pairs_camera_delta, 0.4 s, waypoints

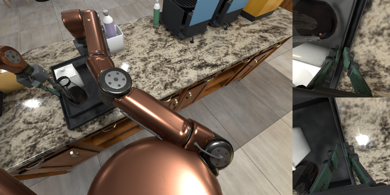R -300 -190 721, 0 47 88, 85 -46 25, 18. L -500 -30 667, 9 44 90, -85 50 -16, 14. Camera 644, 0 -48 -88

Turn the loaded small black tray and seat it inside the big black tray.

R: position x=+49 y=-42 z=-72 rotation rx=-0.1 ry=+0.0 rz=+0.0 | L: position x=-20 y=-41 z=-99 rotation rx=-0.1 ry=+0.0 rz=+0.1
